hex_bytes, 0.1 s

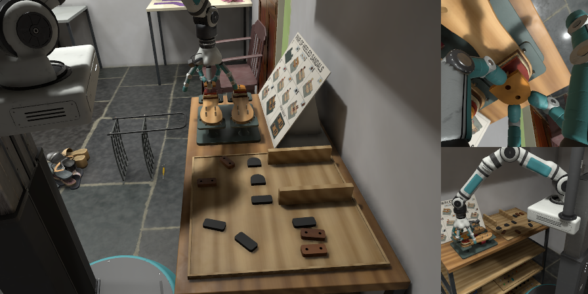R -62 520 1185, 0 100 0, -3 0 100, 38, tips 0 -29 132, 93 -30 143, 16 21 132, -15 21 132, -94 -31 143. Base. Camera 1442, -2 56 83, 100 4 0

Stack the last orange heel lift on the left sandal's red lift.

8037FD80F800800800DB1800800800800800800800800800800800800800800800800800800
